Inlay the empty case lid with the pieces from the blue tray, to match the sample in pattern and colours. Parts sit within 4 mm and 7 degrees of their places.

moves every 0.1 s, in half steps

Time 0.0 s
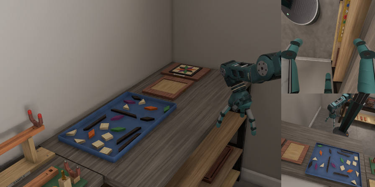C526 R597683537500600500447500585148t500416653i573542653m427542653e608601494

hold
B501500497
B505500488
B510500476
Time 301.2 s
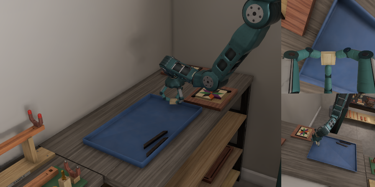C526 R535689608498600502443500418043t500470637i526515637m475514636e572632544

R620502551499532498500
R623502545501532498500
R624504536499532498500
R626504527499530498500
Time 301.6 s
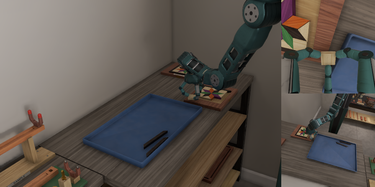C526 R561689618498600502425500434043t500470637i526515637m475514636e582633548

R617502519499528498500
R607502512499526498500
R587504505499522498500
R569506501499516498500
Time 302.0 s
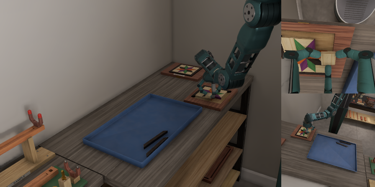C526 R587690622499600501412500452043t500470637i526515637m475514636e590634549

R546508500499510498500
R525510499499506498500
R510508499i497497498m501499500
hold
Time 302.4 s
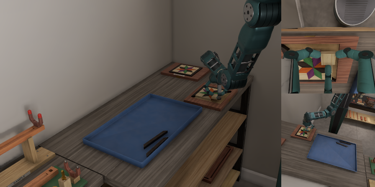C526 R594692622500600500410500456043t500470637i526515637m475514636e592634549

Ri498497498
hold
hold
hold
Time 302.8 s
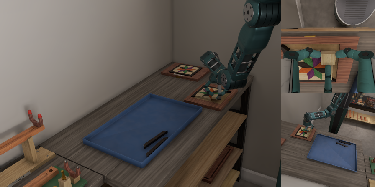C526 R594692622500600500410500456043t500470637i526515636m475514637e592634549

hold
R500504500500498506500
R499508502501498512500i498497499
R501508502501498510500
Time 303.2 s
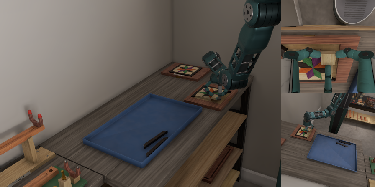C526 R593693622496600501411497455043t500470637i526515636m475514637e593635549

R500506500
R500506500
R500506500
R501506502
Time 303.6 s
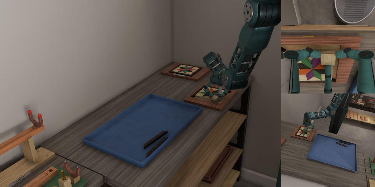C526 R593694622494600501411495455043t500470636i526515636m475515637e593635549

R501506502
R499502504
hold
Rt500503498i498497499
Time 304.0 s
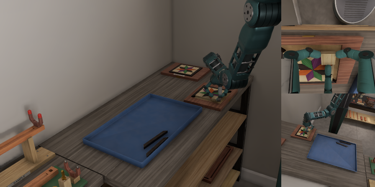C526 R593695622494600501411495455043t500470636i526515637m475515637e593634549

Ri498497499
hold
hold
Rt500501500i499499500m501500500
Rt500500501i499500500
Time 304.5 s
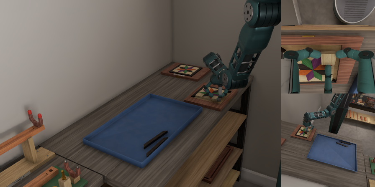C526 R593695622494600501411495455043t500470636i526515637m475515637e593634549

Rt500499500i501501500m499501500
R500500500t500498500i502501500m498501500
Rt500497500i502501501m497502500
Ri501501500
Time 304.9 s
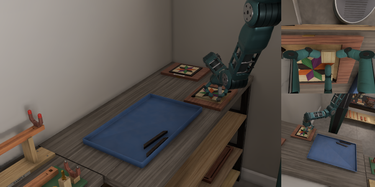C526 R593695623494600501411495455046t500469637i528516637m473515637e593634549

hold
hold
R500498500
R500496500
R494490500500498500500
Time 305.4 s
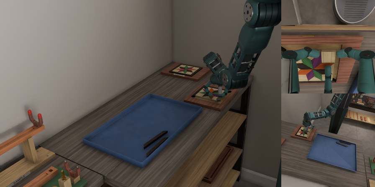C526 R593694623494600501411495455049t500467637i528516637m472516637e593634549

R485484498502494499500
R468484497502488501500
R449486496502480501500
R426488489502472501500
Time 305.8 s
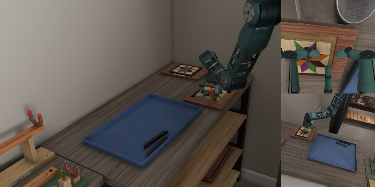C526 R587691622493600502415495447049t500467637i528516637m472516637e591635548

R408490482504464501500
R394492471505458503500
R386492463503454503500
R385492451502450501500
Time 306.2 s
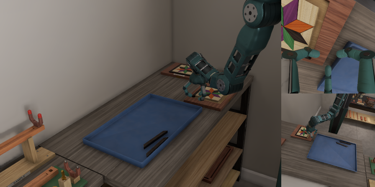C526 R562689615492600502438497422049t500467637i528516637m472516637e586636542

R387492444502450501500
R390494435502450501500
R395496428502448501500
R403498421502448499500
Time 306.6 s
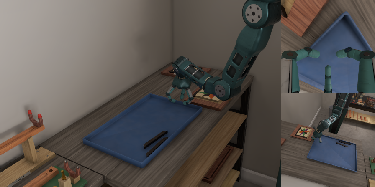C526 R539688601492600501471499404049t500467637i528516637m472516637e582638535

R407498414500448500500
R413500406500448500500
R421500402502448499500
R429504395502448499500
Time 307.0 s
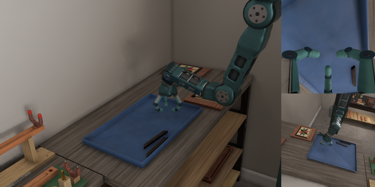C526 R521688581493600500510500400049t500467637i528516637m472516637e580640527

R436504391501446498500
R445508387501446498500
R455508384501446498500
R466510385501448498500
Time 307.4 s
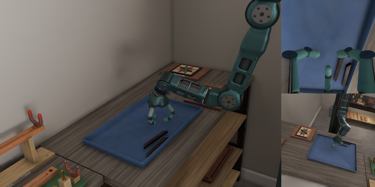C526 R510690557496600500548502412049t500467637i528516637m472516637e582641519

R475510395501452498500
R485512411501460496500
R492512427499468496500
R497512445499476496500
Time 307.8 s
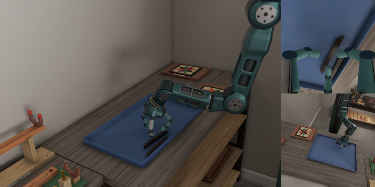C526 R507692539499600500570501429049t500467637i528516637m472516637e584642515

R502510462499484498500
R502506479499490498500
hold
hold
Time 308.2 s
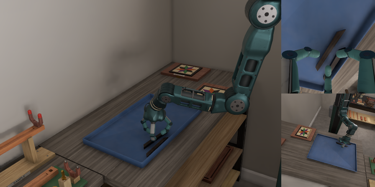C526 R508693535501600500575500433049t500467637i528516637m472516637e585642514

hold
hold
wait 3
R500506500t500506500i495497500m505497500
R500512500t500510500i491495500m509495500
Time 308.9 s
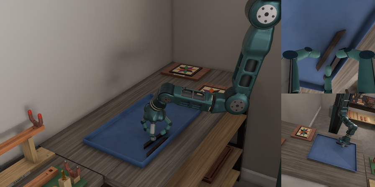C526 R507694535500600500574500433044t500470637i526515637m474515637e585642514

R502516499t500502498i497498498m503499498
R502516501t500502499i499499499m501499499
R501516502t500501500i499500500m501500500
R500514500t500503500i496498499m504498499
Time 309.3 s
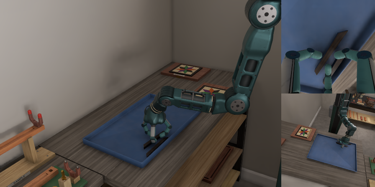C526 R508697535501600500574499433035t500474636i523513636m478513636e586642514

R500510500t500501501i499499501m501499501
R500506500i499500500m501500500
Rt500502499i498499499m502499499
Rt500502500i498499500m502499500
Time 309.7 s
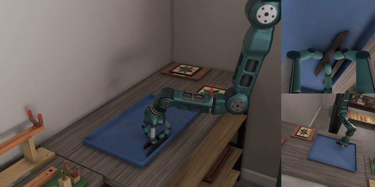C526 R508698535500600500574500433031t500476636i520512636m480512636e586642514

Rt500501499i498499499m502499499
Rt500501499i498499499m502499499
Rt500504501i497499501m502499501
Rt500504501i497498501m503498501
Rt500504501i497498501m503498501
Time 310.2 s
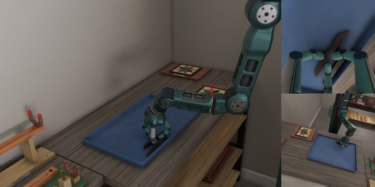C526 R508698535500600500574500433023t500480637i517510636m483510636e586642514

Rt500504500i496498500m504498500
Rt500499500i496498500m504498500
Rt500501498i498499498m502499498
Rm502499498
Rt500504498i498499498m502499498
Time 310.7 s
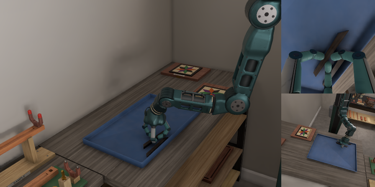C526 R508698535500600500574500433020t500480636i515508636m485509636e586642514

hold
Ri498499500
hold
R500496500
R500482500
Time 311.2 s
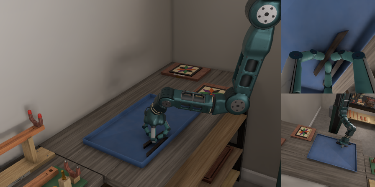C526 R508698535500600500574500433019t500480636i514508636m485508636e586642514

R500466500
R500452500
R501450502
R500466515501504502500
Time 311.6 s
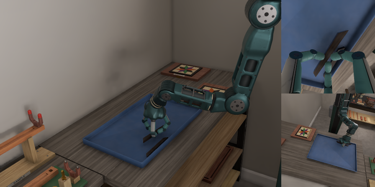C526 R508689535500600500574500433019t500480636i514508637m485508636e585642514

R500486529501510502500
R503496547500518500500t500503499i499498498m501498499
R505498563500524500500i499498498m501498499
R512498582501530502500i499498498m501498500
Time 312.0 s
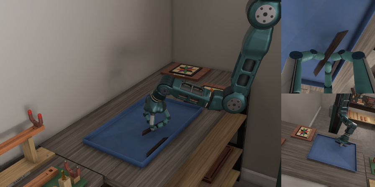C526 R508687542499600500568500426019t500480636i514508636m485508636e583642516

R521498598501536502500i499498499m501498500
R533498609500542500500i499498499m501498500
R542498615500544500500i499498499m501498499
R551498615500544500500i499498499m500498499
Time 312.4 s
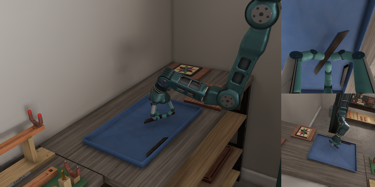C526 R515687566498600500541500409019t500480637i515508636m486508637e581641521

R558498610500544500500i499498499m500498499
R565500606502544499500i499498499m500498499
R572502602502544499500i499498499m500498499
R581502598502544499500i499498499m501498499
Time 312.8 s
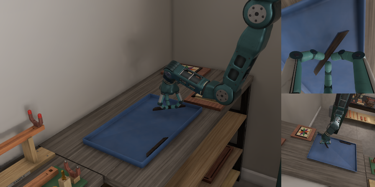C526 R528687589498600500510500401019t500480637i515508636m485508636e581639529

R586500592502544499500i499498499m501498499
R592502584502542499500i499498499m501498499
R597502579501540498500i499498499m501498499
R603504571499540498500i499498499m501498499
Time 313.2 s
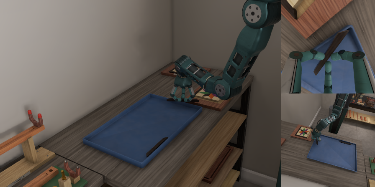C526 R548688608498600500479500402019t500480637i515508636m486508636e583638537

R603502563499540498500i499498499m501498499
R598502552499538498500i499498499m501498499
R589504542499532498500i499498499m501498499
R575506531501526498500i499498499m501498499
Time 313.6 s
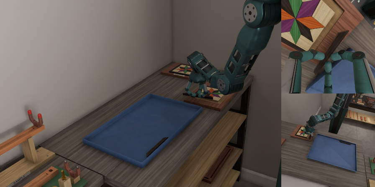C526 R567688618499600500455499411019t500480637i515508636m486508636e587636543

R558508521501520498500i499498499m501498499
R536512511499512498500i499498499m501498499
R518512505499506498500i499498499m501498499
R506508500i499498499m501498499
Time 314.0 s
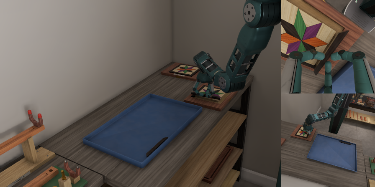C526 R578691622500600499444499417019t500480637i515508636m486508636e589636545

Ri499498499m501498499
R500500500i499498499m501498499
Ri499498499m501498499
Ri499498499m501498499
Ri499498499m501498499
Ri499498500m501498499
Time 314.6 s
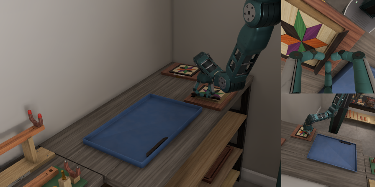C526 R578691622500600500444500417019t500480637i515508636m486508636e589636545

Ri499498500m501498499
Ri499498499m501498499
Ri499498499m501498499
R500502500501500502500i499498499m501498499
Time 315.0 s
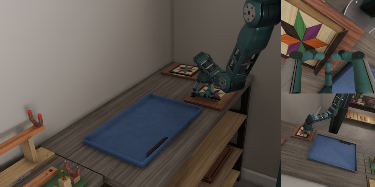C526 R578691622500600500444500417019t500480637i514508637m486508636e589636545

R499508498503500503500i499498499m501498499
R499512496505500505500i499498499m501498499
R499512496i499498499m501498499
R501510498i499498499m501498499
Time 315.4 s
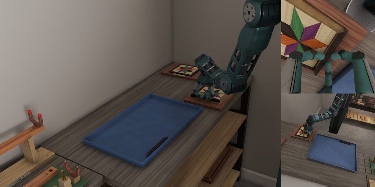C526 R578693622498600502444500417019t500480637i514508637m486508636e590637543

R500506500i499498499m501498499
R500506500i499498499m500498499
R501504502i499498499m500498499
R503502503i499498499m500498499
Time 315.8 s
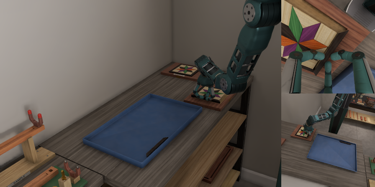C526 R578695622498600502444500417019t500480637i514508637m485508636e590637543

R503502503499500498500i499498498m501498499
R500504500496500495500i499498498m501498499
Ri499498498m501498499
R496502501i499498499m501498499
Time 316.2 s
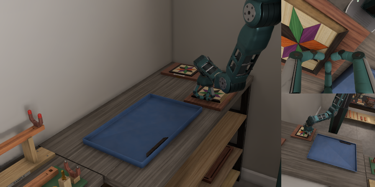C526 R578695622500600501444500417019t500480637i514508636m485508636e589636545

R498502501501500502500i499498499m501498499
R500502500504500505500i499498499m500498499
R500504500i499498499m500498499
R499504498i499498499m500498499
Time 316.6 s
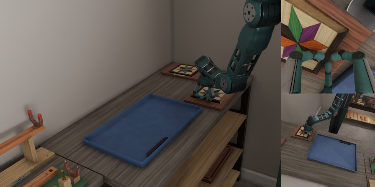C526 R578696622498600502444501417019t500481636i514508636m485508636e590636544

Ri499498499m501498499
R500504500500500500500i499498499m501498499
Ri499498499m501498499
Ri499498499m501498499
Rt500502499i499498499m500498499
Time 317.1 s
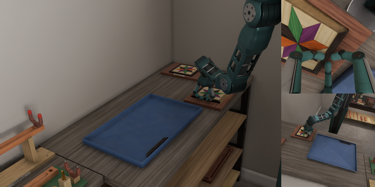C526 R578696622498600503444501417019t500481636i514508636m485508636e590637544

Rt500501500i500499500m500499500
R499502498t500499500i501500500m499500500
Rt500498500i501501500m499501500
Rt500497500i502501500m498501500
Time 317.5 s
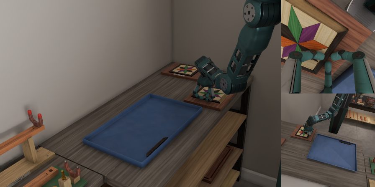C526 R578696622498600503444501417020t500480636i515509636m485509636e590637543

Ri502501500m498501500
Ri502501500m498501500
Rt500498501
hold
R501498502
R501492502
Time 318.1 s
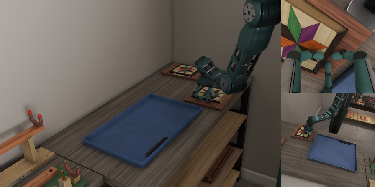C526 R578696622498600502444501417025t500478636i517510636m483510636e590637543

R500482500t500498501
R500476500t500501500i501501500m499501500
R499472498
R500472500t500502500
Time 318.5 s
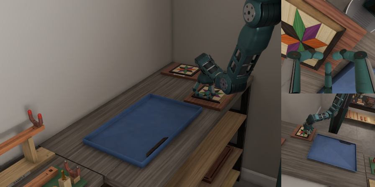C526 R578691622498600502444501417026t500477636i518510636m482510636e590637543

R500484500
R500494500
hold
hold
